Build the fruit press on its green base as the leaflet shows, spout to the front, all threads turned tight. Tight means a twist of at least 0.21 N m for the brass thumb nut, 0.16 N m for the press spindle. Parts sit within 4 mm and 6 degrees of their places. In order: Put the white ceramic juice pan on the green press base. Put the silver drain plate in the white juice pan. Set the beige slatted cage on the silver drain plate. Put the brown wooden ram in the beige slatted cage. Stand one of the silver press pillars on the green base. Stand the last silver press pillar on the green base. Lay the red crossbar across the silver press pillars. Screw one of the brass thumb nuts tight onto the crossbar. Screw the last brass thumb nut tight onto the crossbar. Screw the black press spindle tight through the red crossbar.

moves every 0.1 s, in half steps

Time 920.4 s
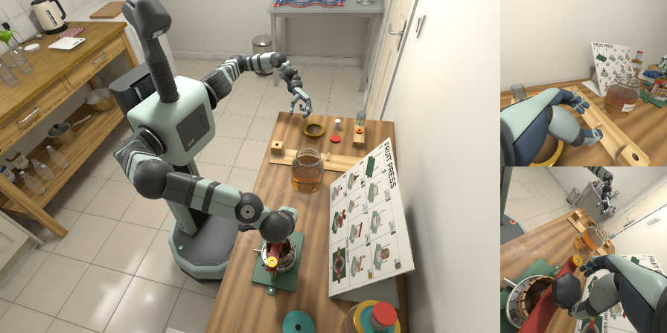C548 R503684358498600500539501592059t501503603i520575605m505575605r492534555e430618357 L531687493463557427411500545041t513488605i520434605m505434605r492466555e466667572

R459498545t512499501
R490498560t512504501e491498495
R518500559t508508501
R516500550t502508500
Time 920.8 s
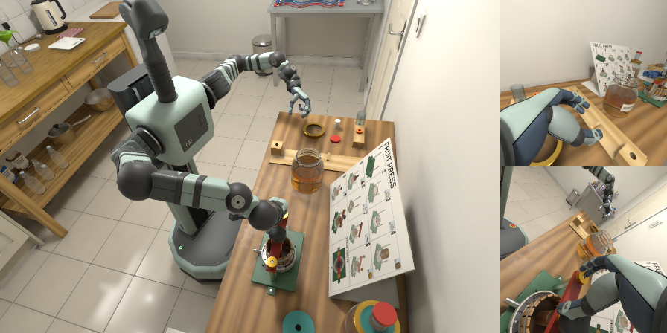C548 R499683366498600500539501592063t517499604i520575605m505575605r492534555e426616356 L530686493463557427411500545041t513488605i520434605m505434605r492466555e466666572

R499500538t497507500
R473498503t496503500
R457498466t496500500
R467498444
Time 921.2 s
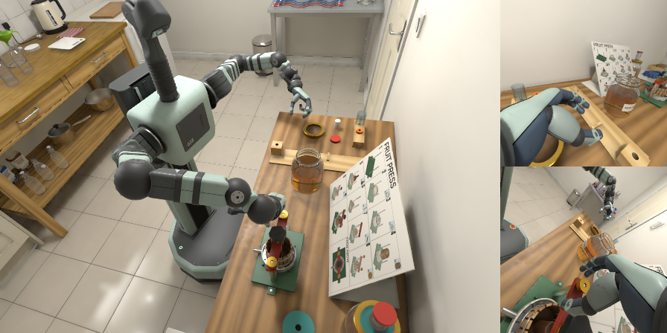C548 R496684369498600500539501592057t514506604i520575605m505575605r492534555e422615354 L531687494463557427411500545041t513488605i520434605m505434605r492466555e466666572

R490500437t498499500
R518500443t499499500
R536500451
R527500471
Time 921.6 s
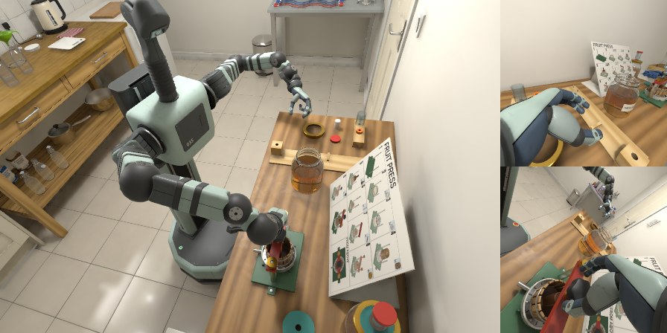C548 R499684356498600500539500592057t513505604i520575605m505575605r492534555e427617356 L531687494463557427411500545041t513488605i520434605m505434605r492466555e466666572

hold
R496496499
hold
Rt500503500i499498500m500499500
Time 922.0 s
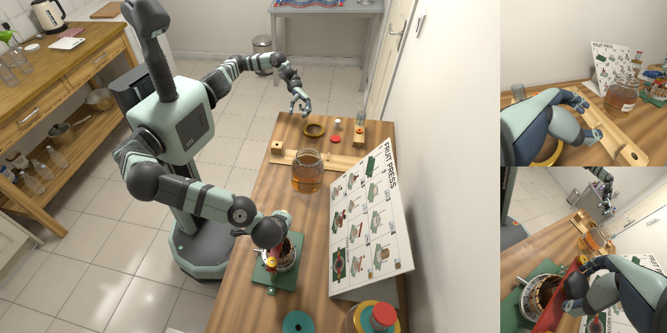C548 R500684355498600500539501592058t513504604i520575605m505575605r492534555e429618356 L531687494463557427411500545041t513488605i520434605m505434605r492466555e466666572

Rt500506500i499494500m500495500
hold
Rt500505500i500495500m500495500
Rt500505500i500495500m500495500
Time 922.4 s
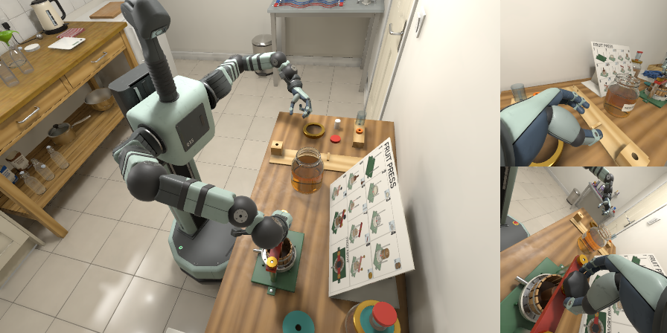C548 R500684355498600500539501592047t513510604i520569605m505570605r492534555e429618356 L531687494463557427411500545041t513488605i520434605m505434605r492466555e466666572

Rt499500500i500495500m500495500
Rt500499500i501500500m500498500
Rt500508500i500497500m500497500r500500499
Rt501519497i499493499m500494498r500500497
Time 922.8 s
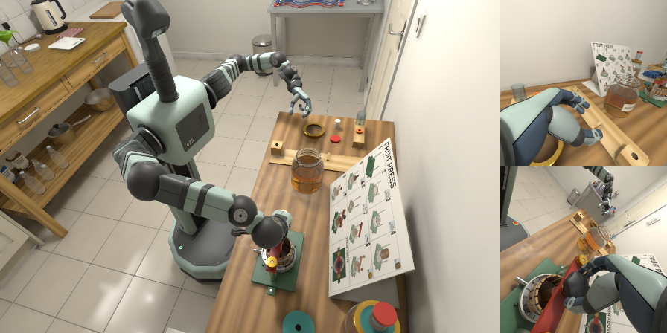C548 R500684355498600500539501592044t513511604i520567605m505567605r492534555e429618356 L531687494463557427411500545041t513488605i520434605m505434605r492466555e466666572

Rt502527495i499488499m500490498
Ri499488498m500489497
R498500499500510500500t502525494i499486498m500487497r500500498
R498500499500522500500r500500498
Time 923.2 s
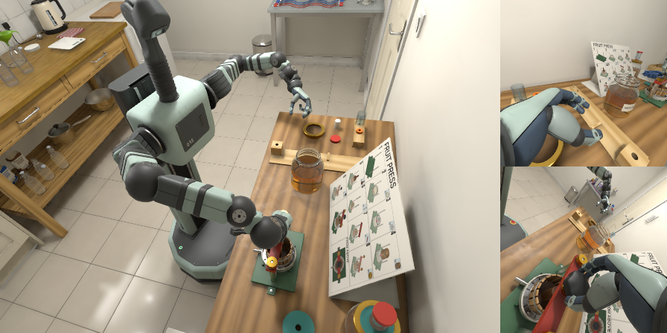C548 R500684355498600500542501591042t513513604i520567605m505567605r492534552e428618356 L531687494463557427411500545041t513488605i520434605m505434605r492466555e466666572

R496500499500534500500r500500498
R496500499500542500500r500500498
R496500499501544498500
R498500499501546498500r500500498
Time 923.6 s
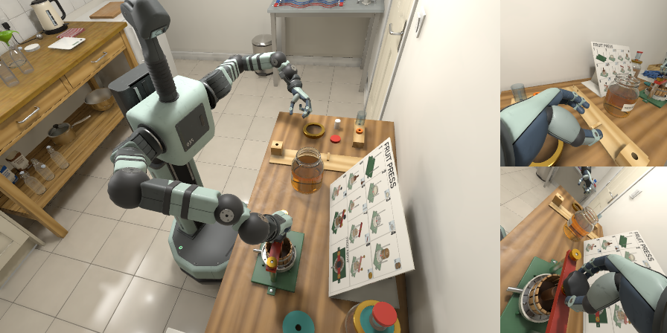C548 R500684355498600501569501572041t513513604i521566605m505567605r492534550e420618352 L531687494463557427411500545041t513488605i520434605m505434605r492466555e466666572

R498500499500546500500
R498498499500546500500e469508485
R498498499500546500500r500501499
R498500499500546500500
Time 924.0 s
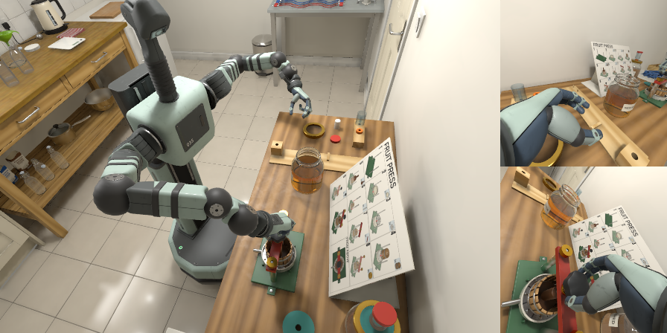C548 R500684355498600501590501544041t513513604i521566605m505567605r492535548e413619348 L531687494463557427411500545041t513488605i520434605m505434605r492466555e466666572

R498500499501546498500
R498498499501546498500
R498498499500546500500t503525494m500488497r500501499
R498500499500546500500
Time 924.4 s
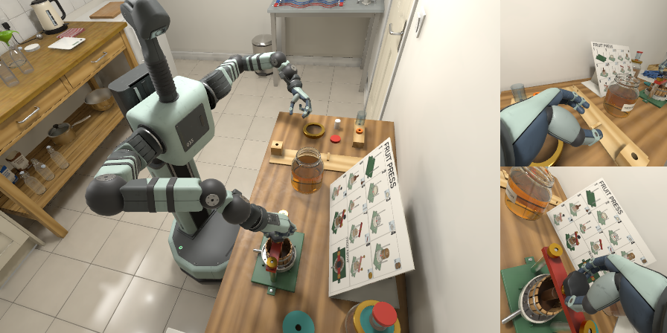C548 R500684355499600501599501514041t513512604i521566605m505567605r492535548e409618348 L531687494463557427411500545041t513488605i520434605m505434605r492466555e466666572

R498498499500544500500
R498498499500544500500
R498500499500546500500
R498500499500548500500
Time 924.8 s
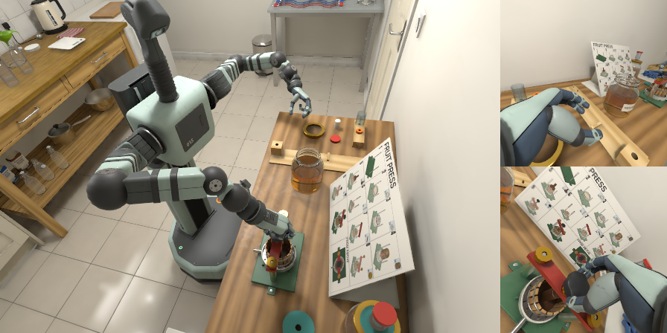C548 R500684355499600501597501476041t511513604i521566605m506567605r492536547e410615350 L531687494463557427411500545041t513488605i520434605m505434605r492466555e466666572

R498498499500546500500e525490513
R498498499500546500500t507525494i497487498
R498500499501536498500
R496498499500494500500t510526494
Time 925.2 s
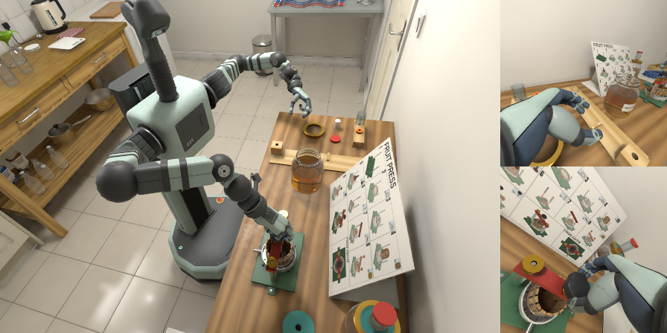C548 R500684356500600501588501452041t509512604i521565605m505567605r492536547e415613353 L531687494463557427411500545041t513488605i520434605m505434605r492466555e466666572

R496498499
hold
hold
hold
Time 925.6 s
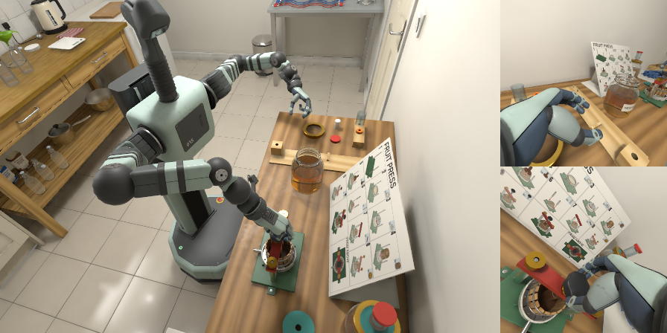C548 R500684355499600501591501459041t512512604i520566606m505566605r492536547e414613352 L531687494463557427411500545041t513488605i520434605m505434605r492466555e466666572

Rt506521496i498490498m500491498
R497496501t502508499i499496499m500496499
Rt500499500i500501500m500501500
R497494501
R496484501t500499500i500501500
R494472500503502499500m500501500
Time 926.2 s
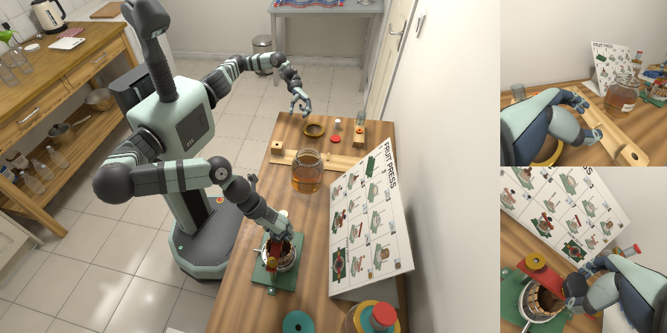C548 R500682355499600501591501459045t512510604i521567606m505568605r492536547e414613352 L531687494463557427411500545041t513488605i520434605m505434605r492466555e466666572

R487456502508506494500t500498500i500502500m500502500
R475444504515512488500t501494500i500506500m500506500r500499502
R466448507520516486500t501492500i500509500m500509500r500499504
R461458508525518483500t501490500i499510500m500511500r500499504
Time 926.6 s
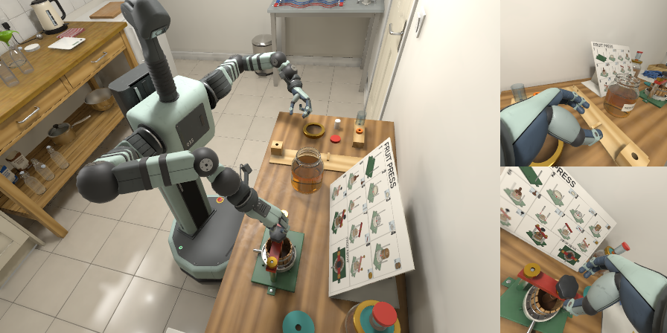C548 R496672357507599511588499452055t512506604i521573606m505573605r492535549e405610351 L531687494463557427411500545041t513488605i520434605m505434605r492466555e466666572

R461464508527520482500t500492500i499508500m500509500r500499505
R461466508525520483500t500495500m500504500r500499504
R461466510525520483500r500499504
R463466510525518483500
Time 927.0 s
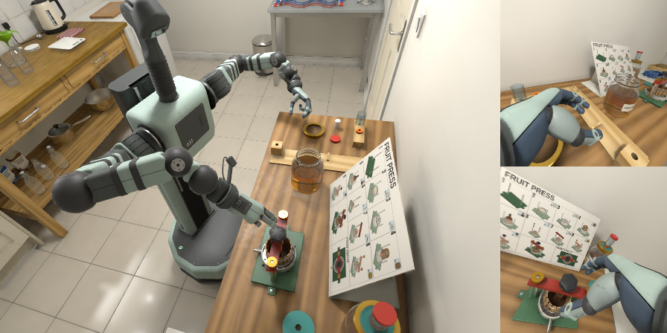C548 R489664359523593527579498438071t512498604i520581606m505581605r492534554e391614347 L531687494463557427411500545041t513488605i520434605m505434605r492466555e466666572

R465470509522516484500
R468474508520516486500
R475480506517512489500
R483486505511508493500
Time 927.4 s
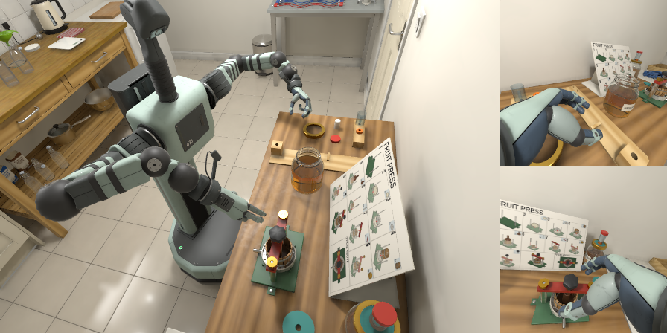C548 R483658361537585537571500430071t512498604i520581606m505581605r492534555e381618346 L531687494463557427411500545041t513488605i520434605m505434605r492466555e466666572

R489490502508506496500
R491494501505504498500
R493496502503502497500
R496496501
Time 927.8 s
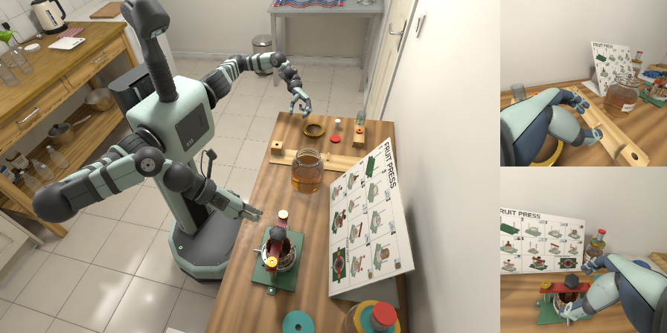C548 R481657362540583540569502427071t512498604i520581606m505581605r492534555e379619346 L531687494463557427411500545041t513488605i520434605m505434605r492466555e466666572

R496496501
hold
hold
hold
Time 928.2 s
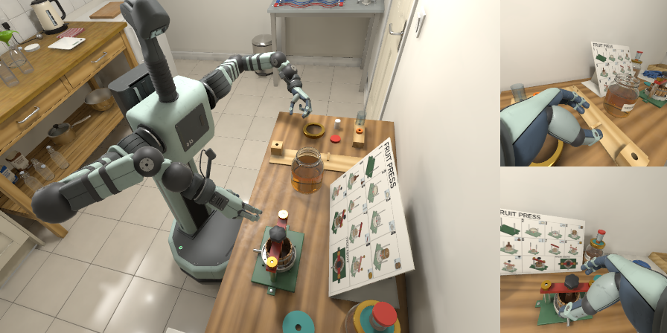C548 R481656362540582540569502427071t512498604i520581606m505581605r492534555e379620346 L531687494463557427411500545041t513488605i520434605m505434605r492466555e466666572

hold
hold
hold
hold
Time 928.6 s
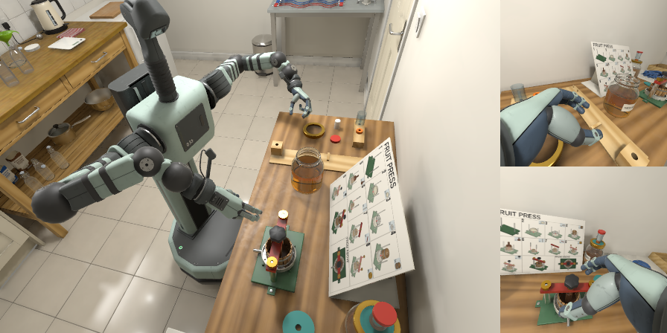C548 R481656362540582540569501427071t512498604i520581606m505581605r492534555e379619346 L531687494463557427411500545041t513488605i520434605m505434605r492466555e466666572

hold
hold
hold
hold
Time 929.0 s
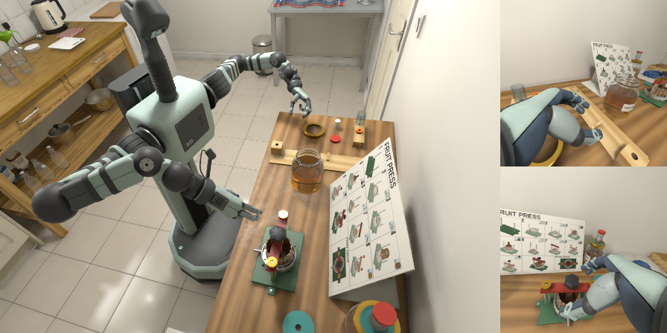C548 R481656362540582540569501427071t512498604i520581606m505581605r492534555e379619346 L531687494463557427411500545041t513488605i520434605m505434605r492466555e466666572

done
